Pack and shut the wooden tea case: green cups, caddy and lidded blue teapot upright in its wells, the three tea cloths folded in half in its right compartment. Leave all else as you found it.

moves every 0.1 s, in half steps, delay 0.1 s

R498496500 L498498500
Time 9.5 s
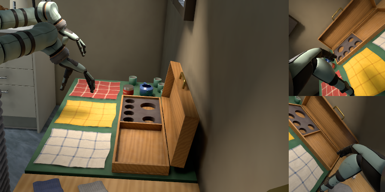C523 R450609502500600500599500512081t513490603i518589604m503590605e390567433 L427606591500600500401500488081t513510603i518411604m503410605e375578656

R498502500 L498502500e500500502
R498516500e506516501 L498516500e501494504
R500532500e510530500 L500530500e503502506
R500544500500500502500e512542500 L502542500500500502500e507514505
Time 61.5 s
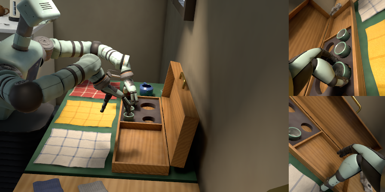C523 R482639524500600500600500501081t513490603i518589604m503590605e422599458 L493664599500600500440500580039t513489605i518438606m503437605e440623680

hold
hold
L498496500
hold
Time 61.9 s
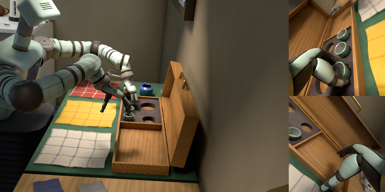C523 R482639524500600500600500501081t513490603i518589604m503590605e421599458 L493664599500600500440500580039t513489605i518438606m503437605e440623680

hold
hold
Lt500489499i500506499m500504499
Lt500497500i500502500m500501500
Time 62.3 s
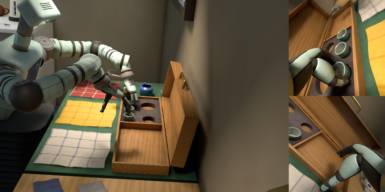C523 R482639524500600500600500501081t513490603i518589604m503590605e421599458 L493664599500600500440500580039t513489605i518438606m503437605e440623680

L498498500t500501500i500499500m500499500
Lt500501500i500499500m500499500
Lt500502500i500498500m500498500
Lt500502500i500497500m500497500
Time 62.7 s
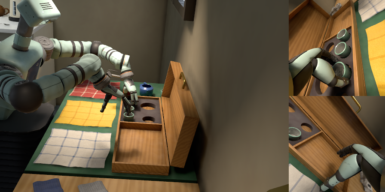C523 R482639524500600500600500501081t513490603i518589604m503590605e421599458 L493664599500600500440500580043t513491605i518436606m503436605e440623680

Lt500504500i500493500m500494500
Lt500502500
Lt499500500
Lt500498500
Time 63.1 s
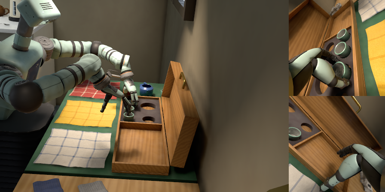C523 R482639524500600500600500501081t513490603i518589604m503590605e421599458 L493664599500600500440500580051t513494605i518430606m503430605e440623680

hold
hold
Lt500499500
hold
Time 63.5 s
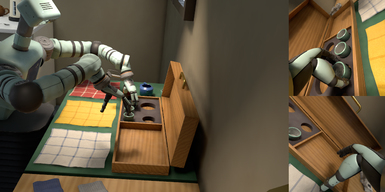C523 R482639524500600500600500501081t513490603i518589604m503590605e421599458 L493664599500600500440500580050t513492605i518430606m503430605e440623680

L498496500
L498490500
L498482500
L498472500
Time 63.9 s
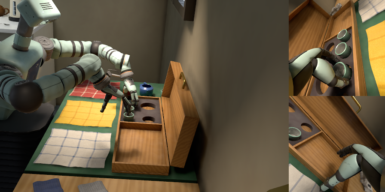C523 R482639524500600500600500501081t513490603i518589604m503590605e421599458 L493663599500600500440500580050t513492605i518430606m503430605e440622680

L498464500
L496468501
L496476501
L498486502
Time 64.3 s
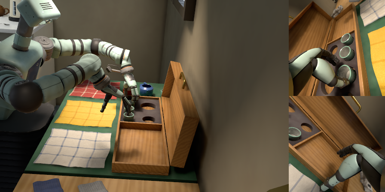C523 R482639524500600500600500501081t513490603i518589604m503590605e421599458 L493657599500600500440500580050t513492605i518430606m503430605e440619680

hold
hold
Lt500501500i500499500m500499500
L499492506500498500500t500507500i500493500m500493500
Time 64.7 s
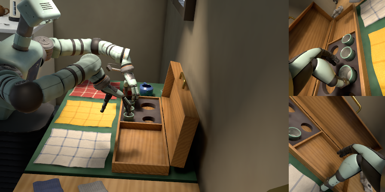C523 R482639524500600500600500501081t513490603i518589604m503590605e421599458 L493656599500600500440500580050t513492605i518429606m503430605e440619680

L500484514500496500500
L500474524500490500500m500494500
L502466536500486500500
L510464549500484500500
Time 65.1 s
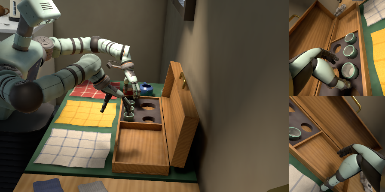C523 R482639524500600500600500501081t513490603i518589604m503590605e421599458 L494652605500600500434500576063t513498605i518423606m503423606e438616683

L515468556500482500500
L514478548500478500500
L512488537500474500500
L514494534502472500500
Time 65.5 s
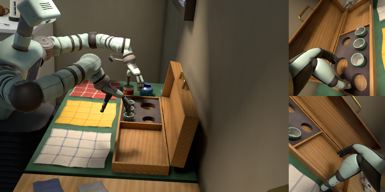C523 R482639524500600500600500501081t513490603i518589604m503590605e421599458 L497647615500600500423500563063t513499605i518423606m503423605e434612688

L516496538502472500500
L519496542500472500500
L519496544500472500500
L519496544500474500500
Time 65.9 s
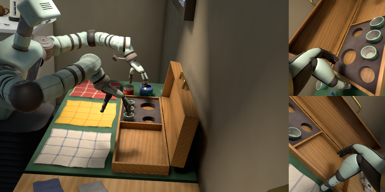C523 R482639524500600500600500501081t513490603i518589604m503590605e421599458 L502647624500600500411500545063t513499605i518423606m503423605e432610690

L521496541500474500500
L521498541502472500500
L522498537502472498500
L521496533500472498500
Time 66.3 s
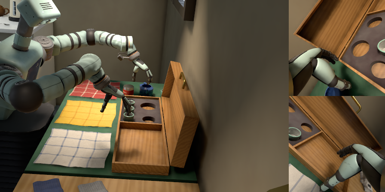C523 R482639524500600500600500501081t513490603i518589604m503590605e421599458 L507647633500600500403500526063t513499605i518423606m503423605e431609691

L523496533500474500500
L527498532502476500500
L533500531502476500500
L546500533500480500500
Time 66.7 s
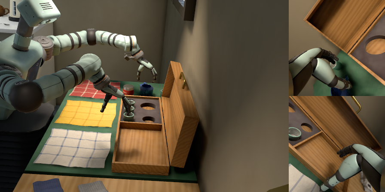C523 R482639524500600500600500501081t513490603i518589604m503590605e421599458 L514647641499600500400499506063t513499605i518423606m503423605e433609689

L556500532500486498500
L563502524502486498500
L568504518502486498500
L567510514500486498500
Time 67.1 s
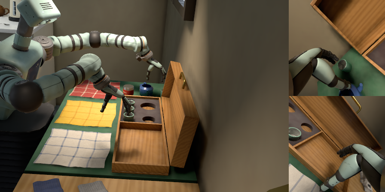C523 R482639524500600500600500501081t513490603i518589604m503590605e421599458 L528648647499600500400499495063t513499605i518423606m503423605e439611682

L562518510500486498500
L544538507
L523556504
L507558503
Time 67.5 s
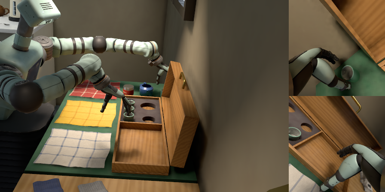C523 R482639524500600500600500501081t513490603i518589604m503590605e421599458 L538657649499600500401499488063t513499605i518423606m503423605e445616673

L498552500
L498536498
L498520498
L496508499
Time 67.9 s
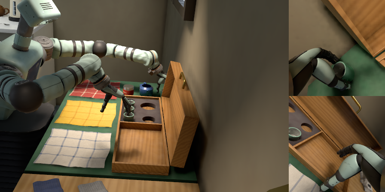C523 R482639524500600500600500501081t513490603i518589604m503590605e421599458 L539666648500600500401500488063t513499605i518423606m503423605e445621672

L496500501
hold
hold
hold
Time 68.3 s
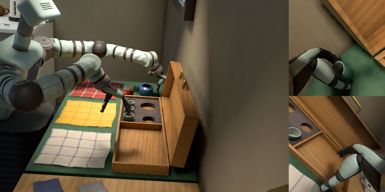C523 R482639524500600500600500501081t513490603i518589604m503590605e421599458 L539667649500600500401500488063t513499605i518423606m503423605e445621672

hold
hold
L496496499e505494493
hold
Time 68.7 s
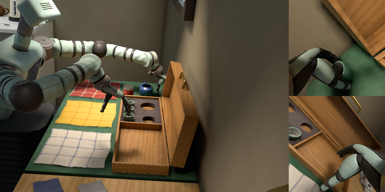C523 R482639524500600500600500501081t513490603i518589604m503590605e421599458 L539667648500600500401500488063t513499605i518423606m503423605e445620673

hold
hold
Lt500499500i500501500m500503500
Lt500496500i500503500m500505500
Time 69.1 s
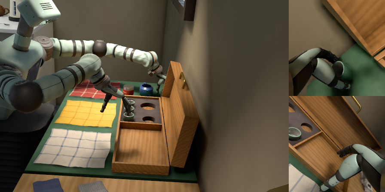C523 R482639524500600500600500501081t513490603i518589604m503590605e421599458 L539667648500600500401500488063t513499605i518423606m503423606e445620673

hold
Li500503500m500505500
Lt500497500i500503500m500505500
Lt500497500i500503500m500505500
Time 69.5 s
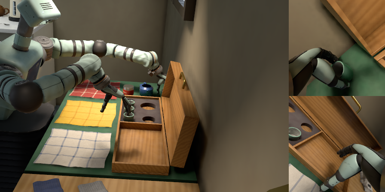C523 R482639524500600500600500501081t513490603i518589604m503590605e421599458 L539667648500600500401500488055t513495605i518426606m503429606e445620673

Lt500497500i500503500m500505500
Lt500497500i500503500m500505500
Lt500496500i500504500m500506500
Lm500500499
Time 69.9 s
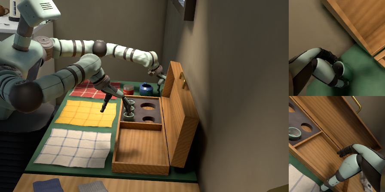C523 R482639524500600500600500501081t513490603i518589604m503590605e421599458 L539667648500600500401500488047t513491605i518430606m503435606e445620673

Lt500496500i500504500m500499500
Lt500496500i500505500
Lt500496500
Lt500501500i500505500
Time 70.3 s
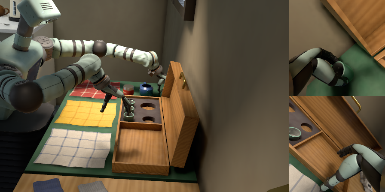C523 R482639524500600500600500501081t513490603i518589604m503590605e421599458 L538667648500600500401500488042t513488605i518435606m503433606e445620673

Lt500498500i500502500m500501500
Lt500492499i500505499m500503499
Lt500486498i500507498m500505499
Lt501485498i500509498
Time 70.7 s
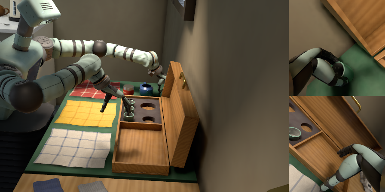C523 R482639524500600500600500501081t513490603i518589604m503590605e421599458 L539667648500600500401500488040t513487605i518436605m503435605e445620673

Lt501485497i499510498m500506499
hold
hold
hold
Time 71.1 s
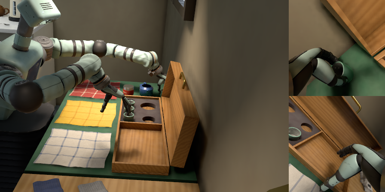C523 R482639524500600500600500501081t513490603i518589604m503590605e421599458 L539667648500600500401500488038t513487604i518436605m503435605e445620673

hold
hold
L496488501
L496478501
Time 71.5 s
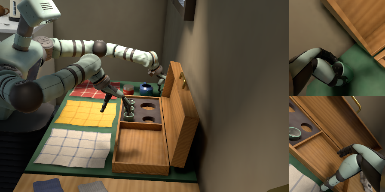C523 R482639524500600500600500501081t513490603i518589604m503590605e421599458 L538666648500600500401500488038t513487604i517436605m503435605e445619673

L496462501
L496446501
L494432499
L489428498
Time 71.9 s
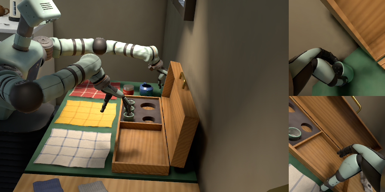C523 R482639524500600500600500501081t513490603i518589604m503590605e421599458 L538656648500600500401500488038t513487604i517436605m503435605e445615673

L477436494500504500500
L460448490500510500500
L445464487500518500500
L435480486500524502500
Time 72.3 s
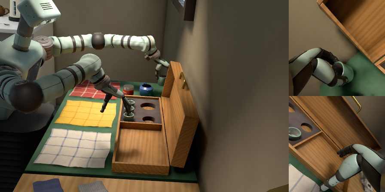C523 R482639524500600500600500501081t513490603i518589604m503590605e421599458 L530645646501600500400501496038t513487604i517436605m503435605e441610680

L428490483500526502500
L428496479498526502500
L429498473498526502500
L434498468500526500500
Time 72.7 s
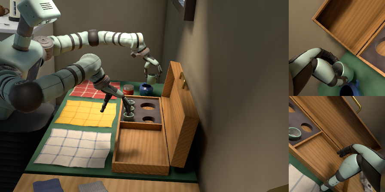C523 R482639524500600500600500501081t513490603i518589604m503590605e421599458 L515644641500600500401500516038t513487604i517436605m503435605e433609689

L449498470500526500500
L459498472498528502500e489498510
L467498473498528502500
L470498474500528502500
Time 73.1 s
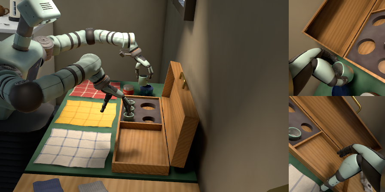C523 R482639524500600500600500501081t513490603i518589604m503590605e421599458 L506644635500600500407500536038t513487604i517436605m503435605e429608693

L471498472500528500500
L473498470498528500500
L475498468498528502500
L476496465500526500500
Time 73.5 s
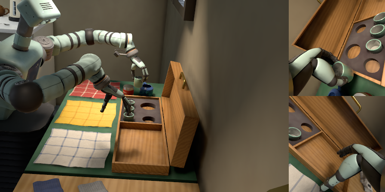C523 R482639524500600500600500501081t513490603i518589604m503590605e421599458 L500644628500600500416500555038t513487604i517436605m503435605e429610693

L477496467500526500500
L477498467500528500500
L477500471500528500500
L480502475500526500500
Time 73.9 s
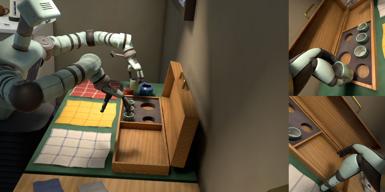C523 R482639524500600500600500501081t513490603i518589604m503590605e421599458 L496644621500600501430500571038t513487604i517436605m503435605e431611691

L482512475498522500500
L482524477498518500500
L487538484
L493546495
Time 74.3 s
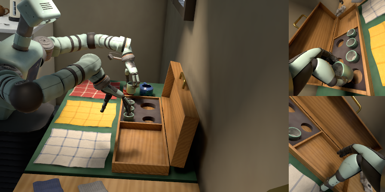C523 R482639524500600500600500501081t513490603i518589604m503590605e421599458 L493650616500600500440500580038t513487604i517436605m503435605e432615690

L496536499
L498520500500500500500
L498506500
hold
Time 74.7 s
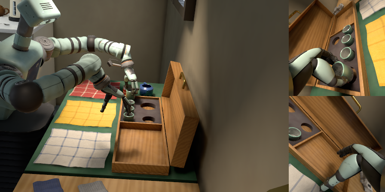C523 R482639524500600500600500501081t513490603i518589604m503590605e421599458 L493656616500600500440500580038t513487604i517436605m503435605e432619691

hold
hold
L498498500
L498502500
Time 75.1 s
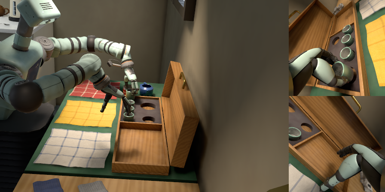C523 R482639524500600500600500501081t513490603i518589604m503590605e421599458 L493656616500600500439500580038t513487604i517436605m503435605e432619691

L498504500
L498506500
L498506500
L498506500
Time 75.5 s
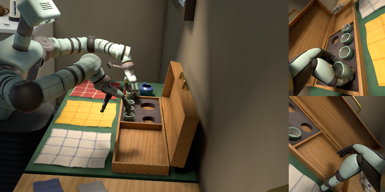C523 R482639524500600500600500501081t513490603i518589604m503590605e421599458 L493658616500600500440500580038t513487604i517436605m503435605e432620691

L498508500
L498508500
L498508500
L496508499
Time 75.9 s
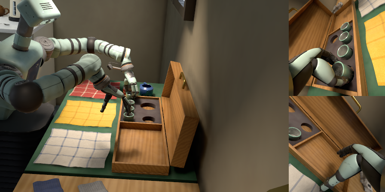C523 R482639524500600500600500501081t513490603i518589604m503590605e421599458 L493661616500600500440500580038t513487604i517436605m503435605e432621691

L496506499
L498506500
L498508500
L498508500
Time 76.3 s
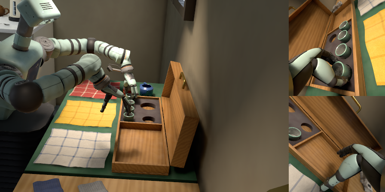C523 R482639524500600500600500501081t513490603i518589604m503590605e421599458 L493663616500600500439500580038t513487604i517436605m503435605e431622691

L498506500
L498506500
hold
L498496500
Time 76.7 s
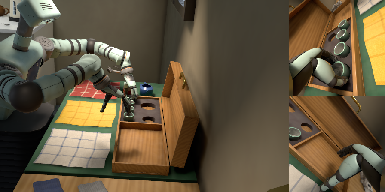C523 R482639524500600500600500501081t513490603i518589604m503590605e421599458 L492665616500600500439500580038t513487604i517437605m503435605e431623691

hold
hold
hold
hold
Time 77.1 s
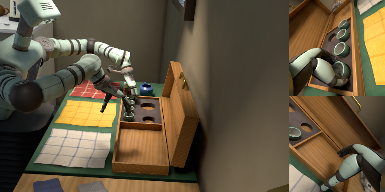C523 R482639524500600500600500501081t513490603i518589604m503590605e421599458 L493664616500600500439500580038t513487604i517437605m503435605e431623691

hold
L498498500t500488498i500508499m501505499
Lt500495500i500503500m500502500
Lt500501500i500499500m500499500
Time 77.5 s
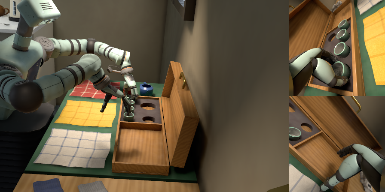C523 R482639524500600500600500501081t513490603i518589604m503590605e421599458 L493664616500600500439500580039t513487604i518436605m503435605e431623691

Lt500501500i500499500
Lt500501500i500498500m500498500
Lt500502500i500498500m500498500
Lt500504500i500496500m500496500
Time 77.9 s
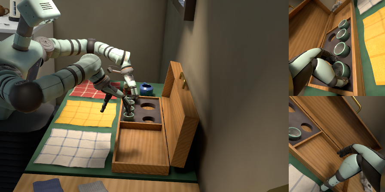C523 R482639524500600500600500501081t513490603i518589604m503590605e421599458 L493665616500600500439500580043t513489604i518434605m503433605e431623691

hold
Lt500502500i500497500
hold
Lm501500500
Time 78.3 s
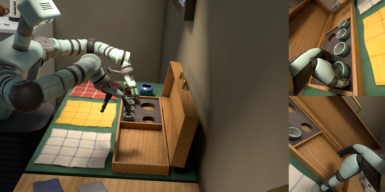C523 R482639524500600500600500501081t513490603i518589604m503590605e421599458 L493665616500600500439500580049t513492604i518431605m503430605e431623691

hold
hold
Lt500499500
hold
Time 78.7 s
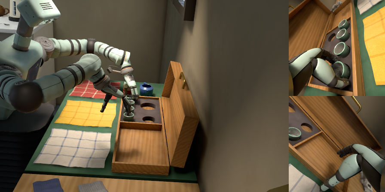C523 R482639524500600500600500501081t513490603i518589604m503590605e421599458 L493665616500600500439500580049t513492604i518430605m504430605e431623691

L498490500
L498480500
L498470500
L498464500
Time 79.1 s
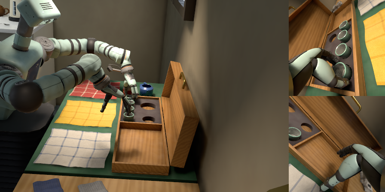C523 R482639524500600500600500501081t513490603i518589604m503590605e421599458 L493661616500600500439500580049t513492604i518430605m504430605e432621691

L498466498
L498474500
L498482500
hold
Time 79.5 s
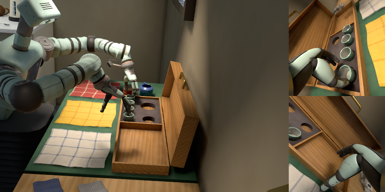C523 R482639524500600500600500501081t513490603i518589604m503590605e421599458 L493656616500600500439500580049t513492604i518430605m504430605e432618690

hold
hold
hold
hold
